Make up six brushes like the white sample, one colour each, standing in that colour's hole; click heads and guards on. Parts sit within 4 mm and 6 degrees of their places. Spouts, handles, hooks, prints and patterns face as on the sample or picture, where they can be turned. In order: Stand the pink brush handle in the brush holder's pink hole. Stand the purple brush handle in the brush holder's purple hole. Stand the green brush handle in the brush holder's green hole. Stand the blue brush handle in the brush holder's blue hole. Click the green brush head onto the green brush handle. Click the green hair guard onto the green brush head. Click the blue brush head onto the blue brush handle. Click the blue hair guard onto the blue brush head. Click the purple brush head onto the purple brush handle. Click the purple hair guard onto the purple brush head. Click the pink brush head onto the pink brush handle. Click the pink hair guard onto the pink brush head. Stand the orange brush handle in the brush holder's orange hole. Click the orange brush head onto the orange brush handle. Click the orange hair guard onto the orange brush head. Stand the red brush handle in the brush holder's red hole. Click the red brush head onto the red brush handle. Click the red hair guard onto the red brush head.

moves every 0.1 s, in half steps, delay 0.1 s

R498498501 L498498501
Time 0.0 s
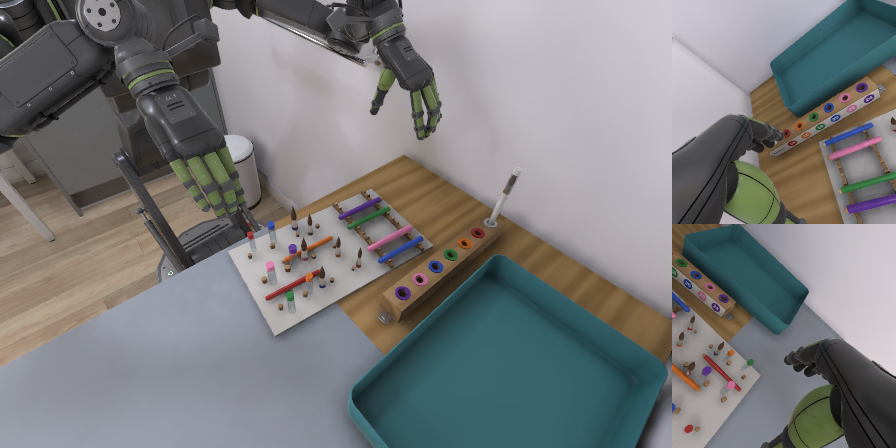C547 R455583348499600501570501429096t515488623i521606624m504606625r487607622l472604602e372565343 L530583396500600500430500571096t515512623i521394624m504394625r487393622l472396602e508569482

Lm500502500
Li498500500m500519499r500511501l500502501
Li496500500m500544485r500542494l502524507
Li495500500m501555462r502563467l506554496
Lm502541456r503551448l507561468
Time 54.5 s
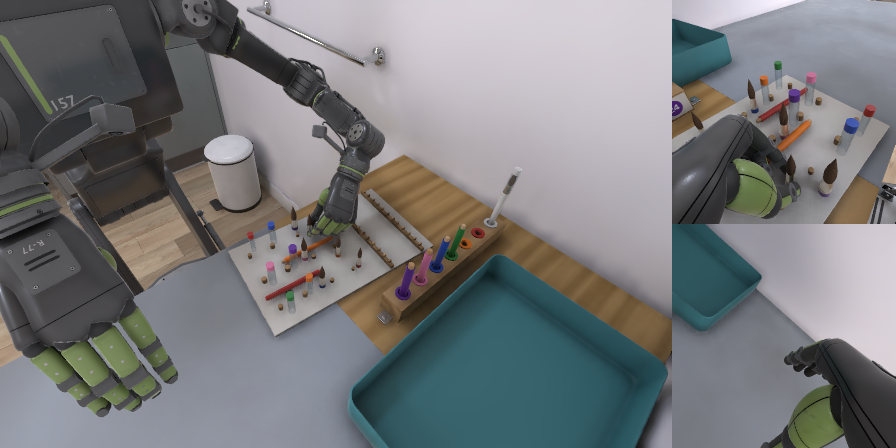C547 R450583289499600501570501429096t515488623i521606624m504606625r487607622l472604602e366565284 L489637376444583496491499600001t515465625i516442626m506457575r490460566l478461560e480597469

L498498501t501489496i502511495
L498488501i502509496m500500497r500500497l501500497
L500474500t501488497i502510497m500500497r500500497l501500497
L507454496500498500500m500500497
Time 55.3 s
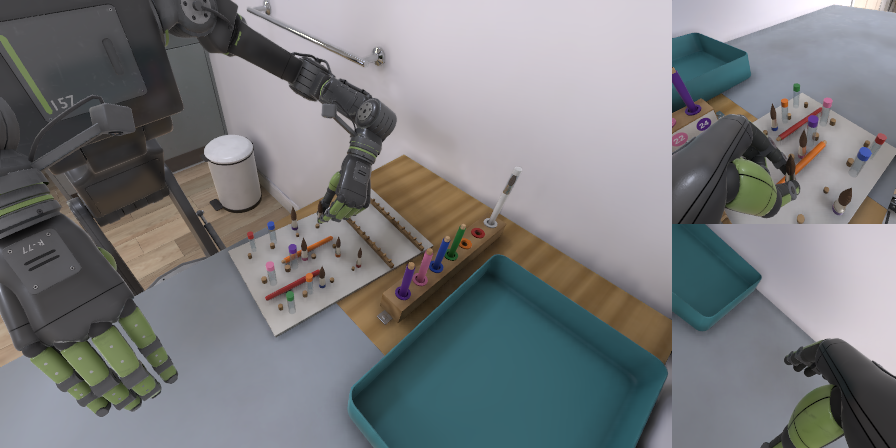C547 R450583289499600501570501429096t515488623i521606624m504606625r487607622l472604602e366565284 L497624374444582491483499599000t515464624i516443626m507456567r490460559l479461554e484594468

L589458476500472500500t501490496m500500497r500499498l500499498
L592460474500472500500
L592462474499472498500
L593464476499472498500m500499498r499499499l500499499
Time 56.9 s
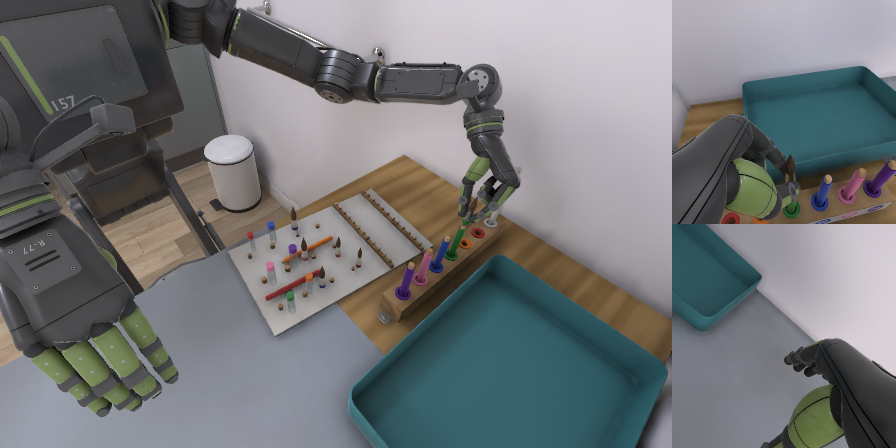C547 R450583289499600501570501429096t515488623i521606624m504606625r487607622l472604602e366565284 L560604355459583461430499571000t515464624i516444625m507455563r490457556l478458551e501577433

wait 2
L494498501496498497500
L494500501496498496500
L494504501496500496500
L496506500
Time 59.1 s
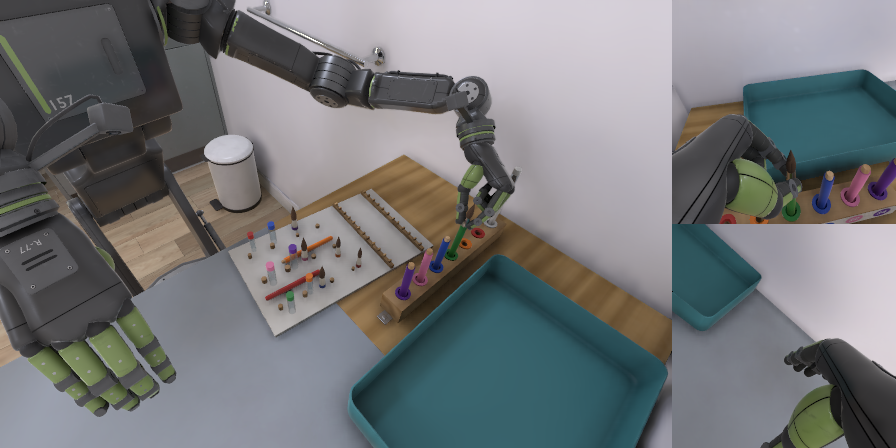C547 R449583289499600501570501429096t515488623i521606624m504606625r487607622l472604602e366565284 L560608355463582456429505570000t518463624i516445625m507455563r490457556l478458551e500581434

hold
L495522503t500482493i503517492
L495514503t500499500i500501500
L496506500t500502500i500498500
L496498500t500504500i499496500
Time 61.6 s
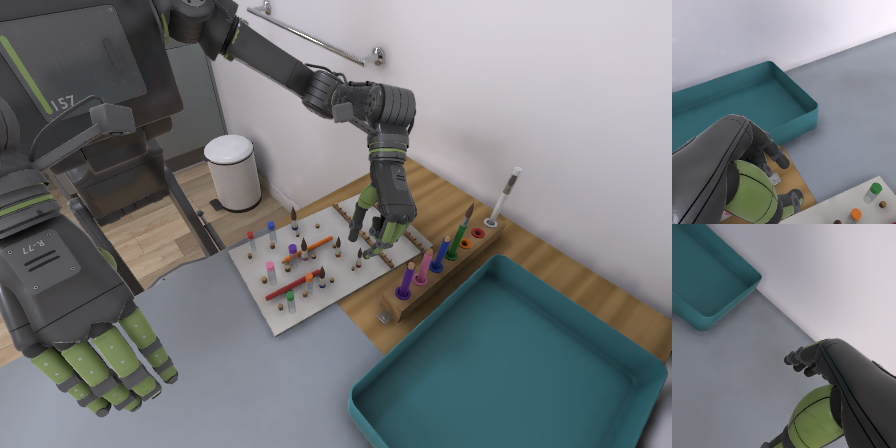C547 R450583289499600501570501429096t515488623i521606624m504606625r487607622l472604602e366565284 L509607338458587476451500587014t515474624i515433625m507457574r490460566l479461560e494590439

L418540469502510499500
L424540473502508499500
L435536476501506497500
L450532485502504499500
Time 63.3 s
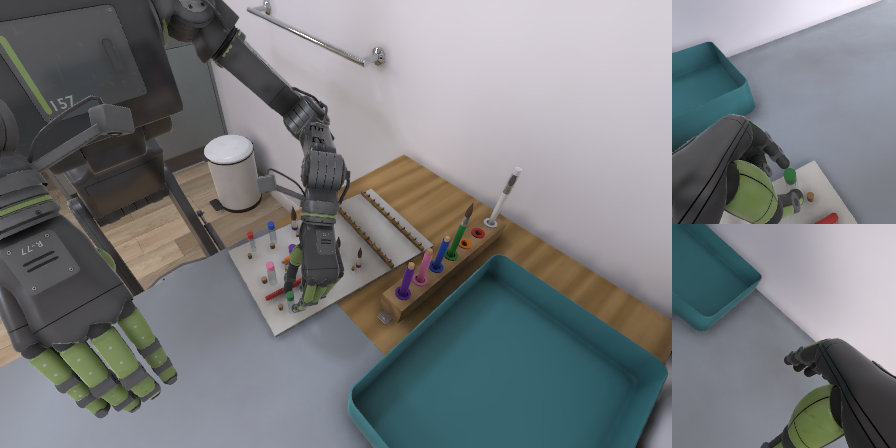C547 R450583289499600501570501429096t515488623i521606624m504606625r487607622l472604602e366565284 L482630328457588481458499591013t515473624i515433625m507457574r490460566l479461560e484603434

L498510501t499496500i500504500
L498504501t500496500i501504500
Li501504500
Lt500496500i500504500
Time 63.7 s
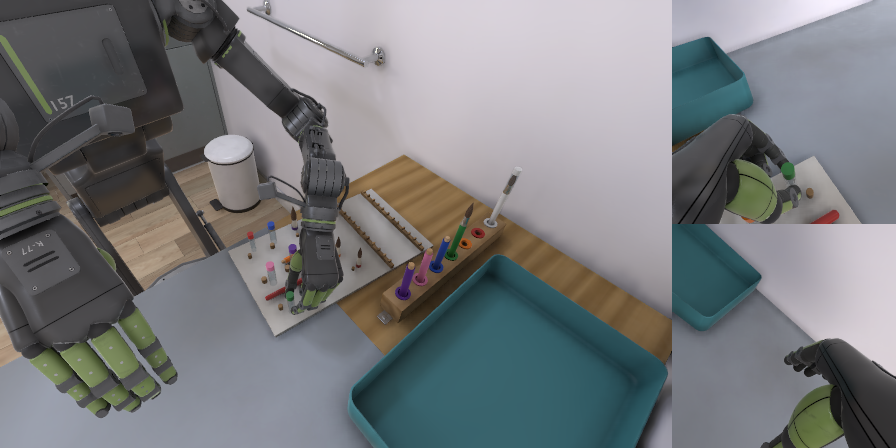C547 R450583289499600501570501429096t515488623i521606624m504606625r487607622l472604602e366565284 L482633328457588481458499591006t515468624i516438625m507456574r490460566l479461560e483604434

Lt500496500i500504500
L499496503t500501500i500501500
L499486503t500497499i500504499r500500499
L498474501t500492497i501508497m500500497r500500497l500500498
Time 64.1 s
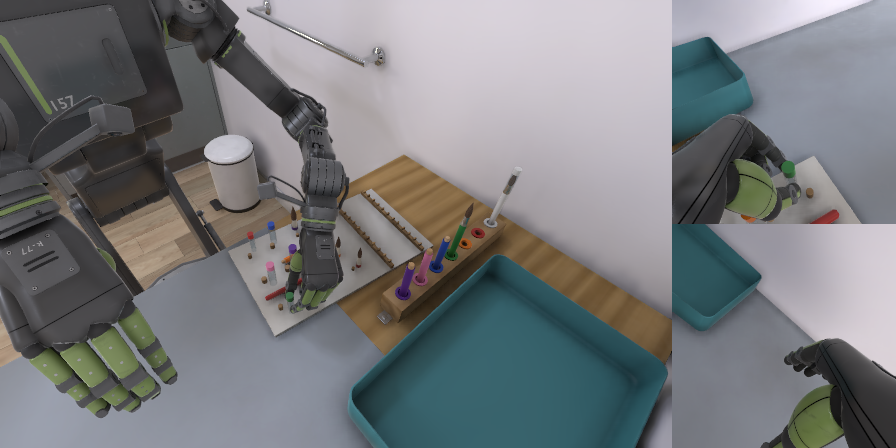C547 R450583289499600501570501429096t515488623i521606624m504606625r487607622l472604602e366565284 L482632328457588481458499591004t515467625i516440626m507456574r490460566l479461560e483604434

L498454501t501488496i502510496l501500497
L504434503m500500497r500500497
L520424508500496500500m500500497r500500497l501499497
L539418516500492500500t501490497i501510497m500500497r500500497
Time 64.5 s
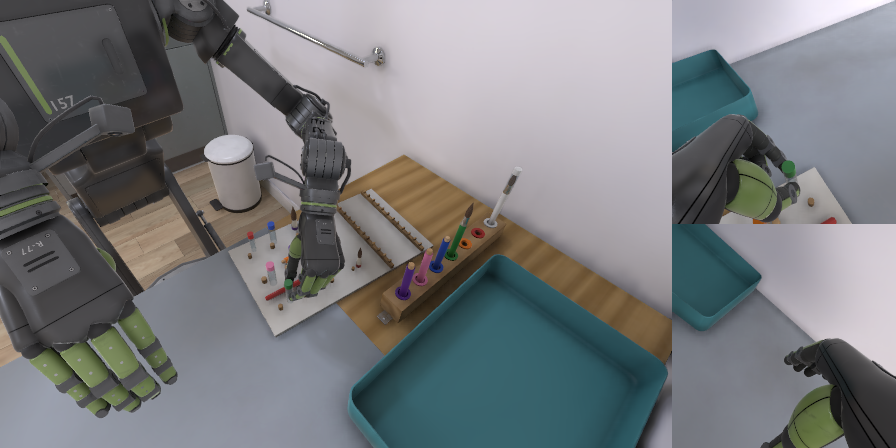C547 R450583289499600501570501429096t515488623i521606624m504606625r487607622l472604602e366565284 L483621328457588480457499590001t515465624i516442625m507456571r490460563l479461557e485602433

L557424525500490500500t501492498i501508498m500500497r500500497l500500498
L573434531500488500500t501495499i501505499m500500497r500500497l500500498
L581446533500488500500t501496499i501504499m500500497r500499498
L587454535500488500500l500499499
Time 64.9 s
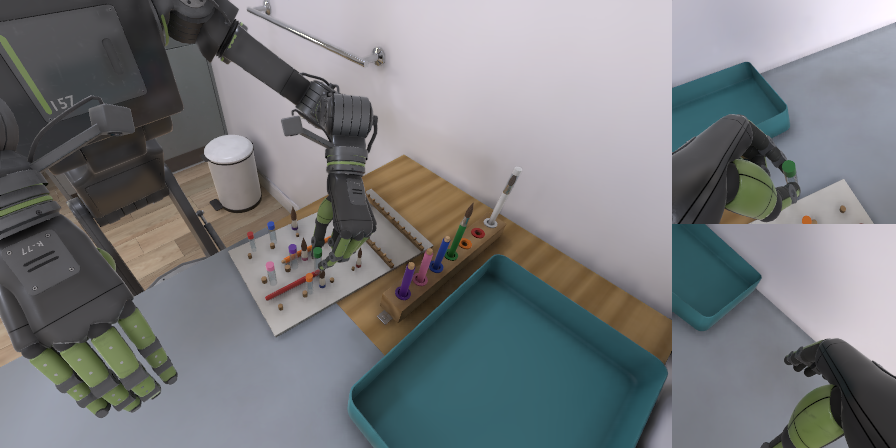C547 R450583289499600501570501429096t515488623i521606624m504606625r487607622l472604602e366565284 L497606333459588477450499586002t515466624i516441625m507456567r490460559l479461554e492594435

L588460534500490500500
L588464534500490500500m500500501
L589466536500490500500
L587466535500490500500
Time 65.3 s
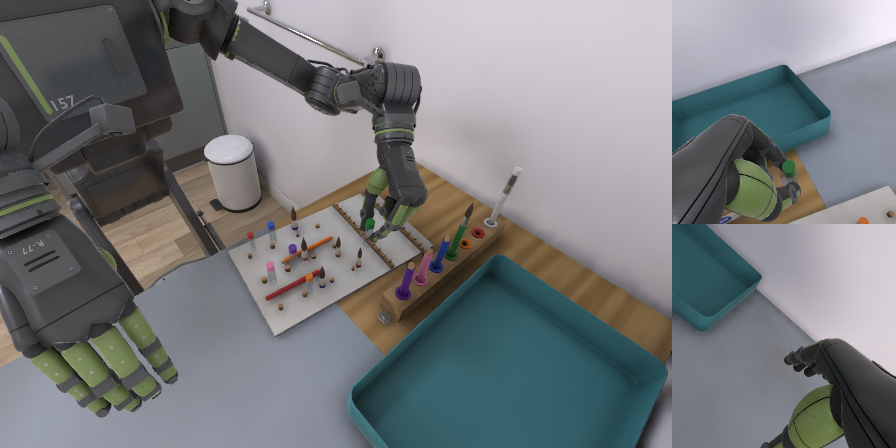C547 R450583289499600501570501429096t515488623i521606624m504606625r487607622l472604602e366565284 L517598341461588474443499582002t515466624i516441625m507456566r491459558l479460553e496588438

L588466534500488500500
L589466536499488498500
L589464536499490498500
L587466535500490500500r499499501l500500501
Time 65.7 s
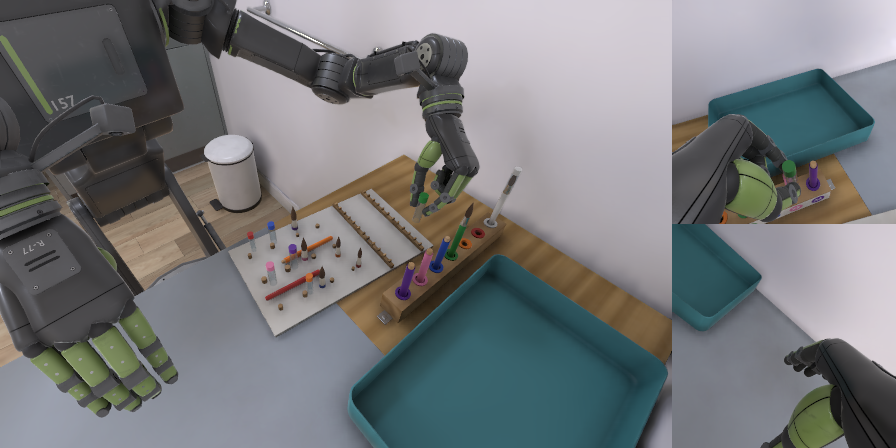C547 R450583289499600501570501429096t515488623i521606624m504606625r487607622l472604602e366565284 L538591348463588470436499577002t515466624i516441625m507456567r491459558l479460553e500581439

L587468535500490500500t500494498i500506498m500500499r499499500
L583470533499490498500t501493498i501507498l500499499
L569478526501492497500t501492498i501508497m500499498r500499498
L551488522502494499500t501491498i502509497m500499498r500499498l500499498
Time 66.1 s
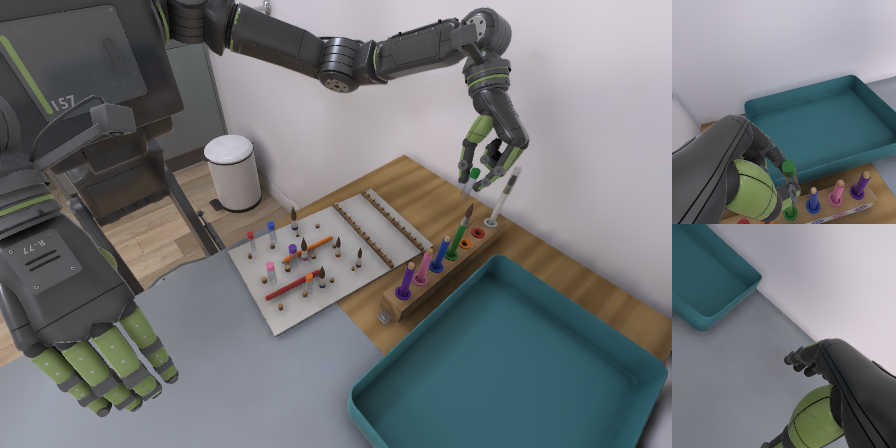C547 R450583289499600501570501429096t515488623i521606624m504606625r487607622l472604602e366565284 L558585356465588467431499573002t515466624i516441625m507456566r490458559l478459553e503572435

L529500513t501490497i502510496m500499498r500499498
L508510503t501491497i501508497m500500498
L497508499t501492498i501506498l500500499
Lt500496499i500503499l501500500
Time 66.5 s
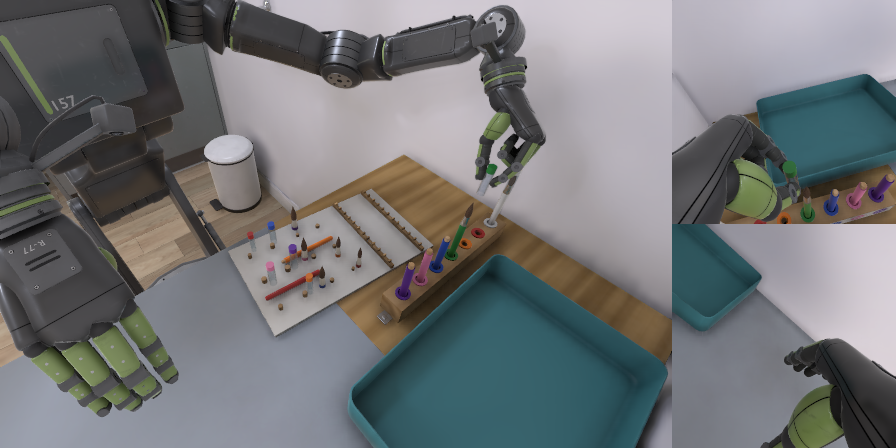C547 R450583289499600501570501429096t515488623i521606624m504606625r487607622l472604602e366565284 L563586358465588467430499571002t515465624i516442625m507455563r490457557l478458552e505568432

Lm500501502r500501501l501501501
Lr500501502l501501502
Lm500500503
hold
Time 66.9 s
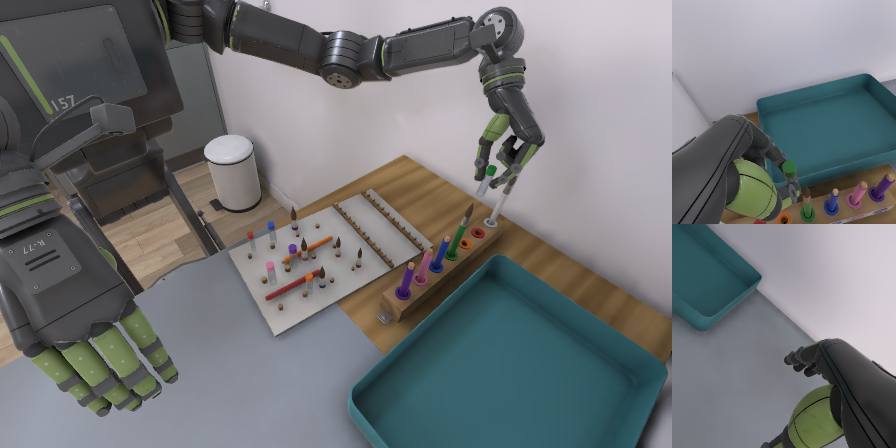C547 R450583289499600501570501429096t515488623i521606624m504606625r487607622l472604602e366565284 L563586358466588467430499571002t515466624i516441625m507456565r490458558l479459553e504568432

hold
L496498500
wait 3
L491498495t501492498i501508498
L484502490499500498500t501490497i501510497m500500499r500500499l500500499
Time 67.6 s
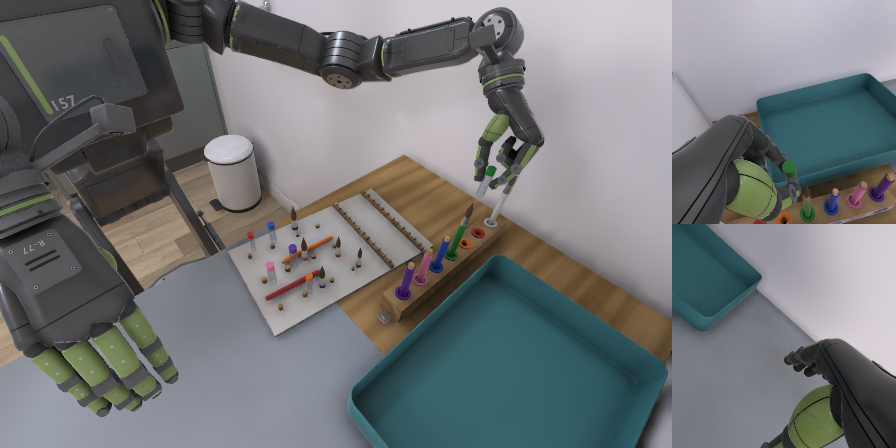C547 R450583289499600501570501429096t515488623i521606624m504606625r487607622l472604602e366565284 L563586358466588467430499571002t515466624i516441625m507455566r490458558l479459553e504568432

L482504487i502511497m500500498r500499498l500499499
L484502490t502490497m500500497l500499498
L490506494
L495510498
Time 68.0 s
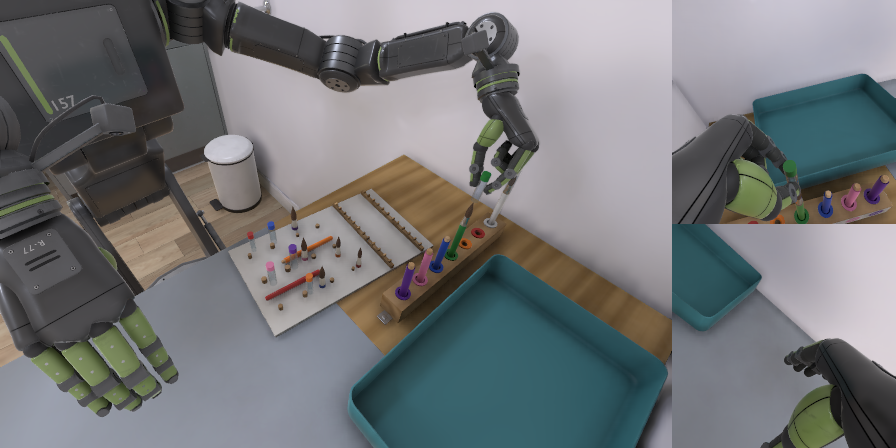C547 R450583289499600501570501429096t515488623i521606624m504606625r487607622l472604602e366565284 L561587355466588467430500571001t515465624i516442625m507455565r490458557l478459552e504571432

L496518500
L496528500
L497534499
L497534499
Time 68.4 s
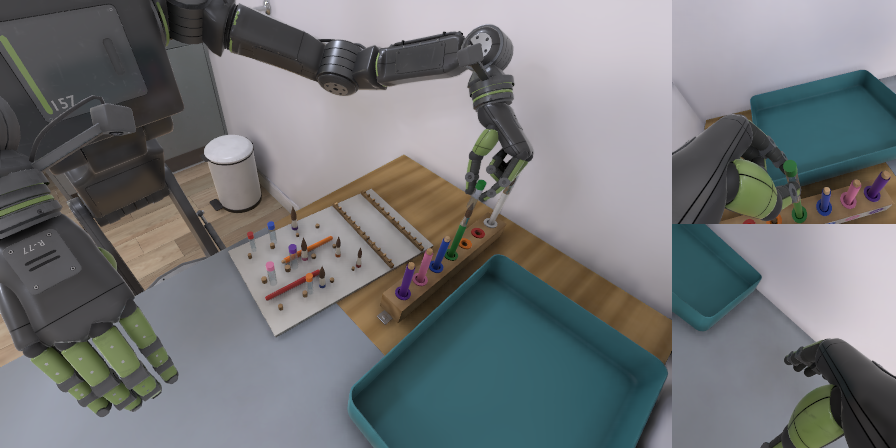C547 R450583289499600501570501429096t515488623i521606624m504606625r487607622l472604602e366565284 L560592355466588467430500571001t516465624i517442625m507455563r490457557l478458551e503573433

L496530500e496510504
L496524502499500498500
L498518501
L497512499
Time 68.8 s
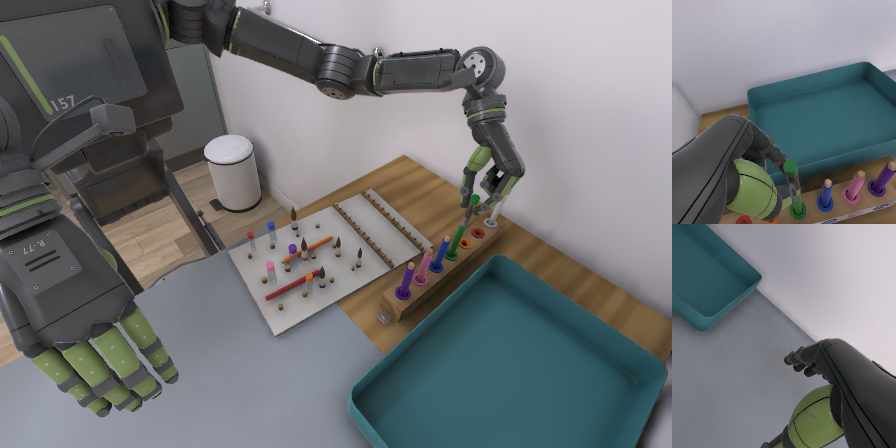C547 R450583289499600501570501429096t515488623i521606624m504606625r487607622l472604602e366565284 L560599355466588467430500571001t516465624i517442625m507455563r490457557l478458551e502576434

L496510500
L496512500t501488496i501511496r500500499
L496516502t501486495i502514494
L498518501t500483494i502516493
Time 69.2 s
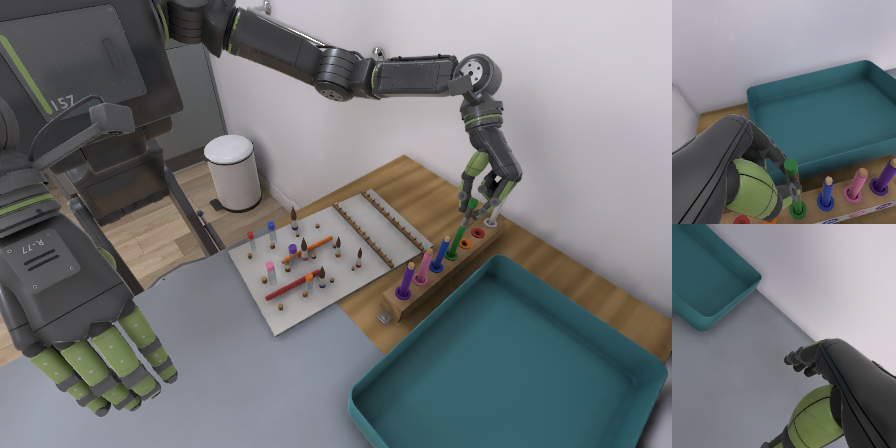C547 R450583289499600501570501429096t515488623i521606624m504606625r487607622l472604602e366565284 L560601355467588466430501571001t517465624i517442625m507455563r490457556l478458551e502577434

L498516501t500481493i503518492
Lt500479492i503520492
Lt501476490i504522490
hold
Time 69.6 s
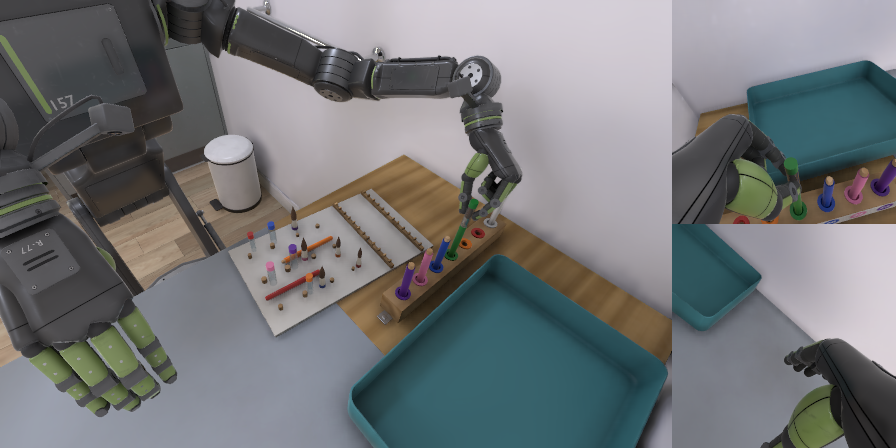C547 R450583289499600501570501429096t515488623i521606624m504606625r487607622l472604602e366565284 L560602355467588466430501571000t517464624i516443625m507455563r490457556l478458551e502577434

Lt500482493i503517493
L495510503t500494498i500506498
L494506501t500502500i499499500
L496502502t500503500i499497500
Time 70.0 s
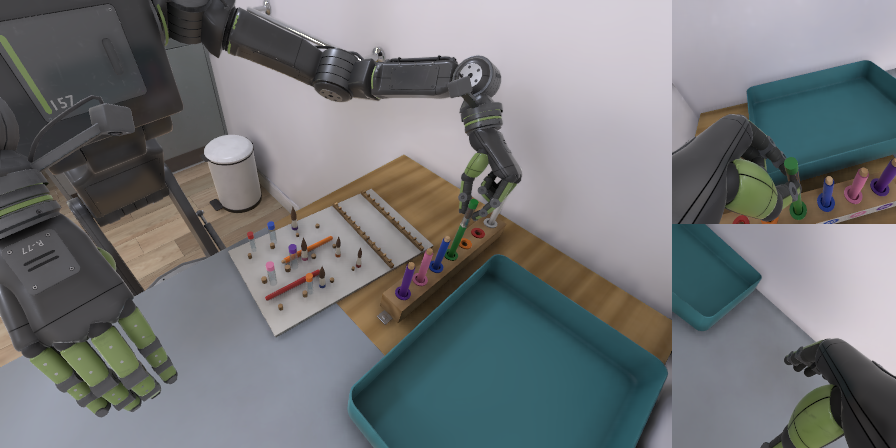C547 R450583289499600501570501429096t515488623i521606624m504606625r487607622l472604602e366565284 L560602355467588466430501571001t517465624i516442625m507455563r490457556l478458551e502577434

L496498502t499505500i499495500
L496496502t498507500i499493500m500500502r500500503l500501504
L496492502m500501507r500501504l500501503
L496482502t499503501m499500506r500502507l501502506
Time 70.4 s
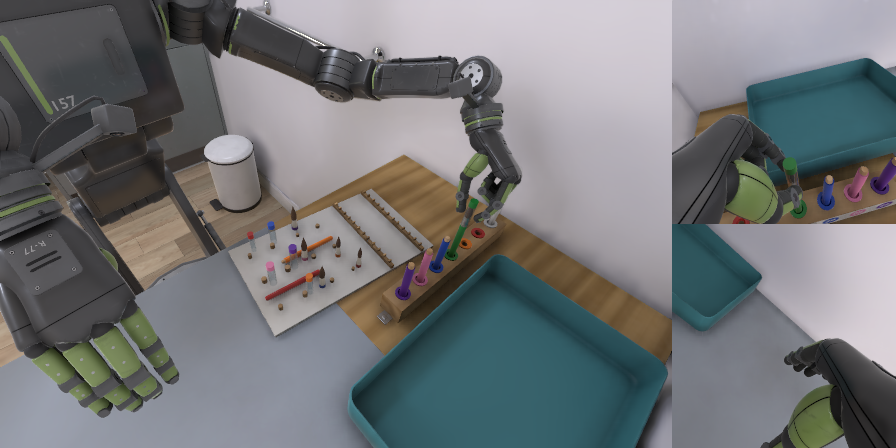C547 R450583289499600501570501429096t515488623i521606624m504606625r487607622l472604602e366565284 L560602355466588467430500571010t516471624i515436625m507456564r490458558l478459553e502577434

L497472504m499500503r500501504l500501503
L501452506500502500500m500500502r500499503l500500503
L496438506500506500500m500500502r500500502l500500502
L470448499499516503500
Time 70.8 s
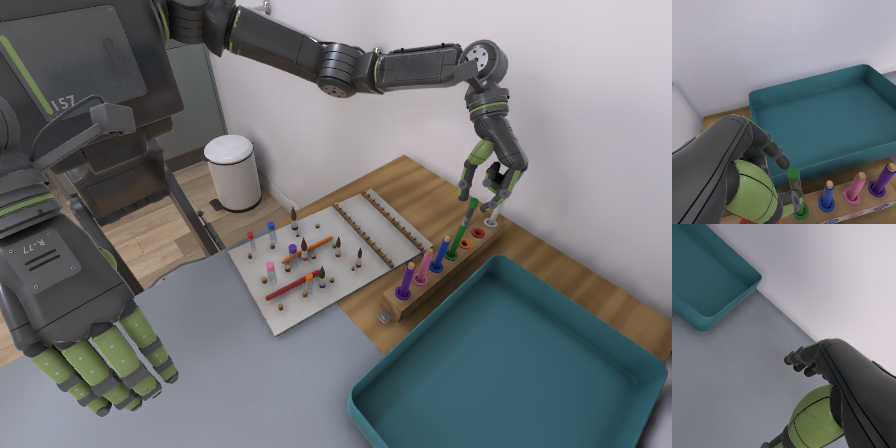C547 R450583289499600501570501429096t515488623i521606624m504606625r487607622l472604602e366565284 L561595356466588467431500572013t515473625i515434625m506456570r490458563l478460557e503574434

L444466490499528503500m500500502r500500502
L424484482499532503500m500500502r500500502l501500501
L415500477500532504500m500500502r500501501
L411510477498532505500m500500502r500501501
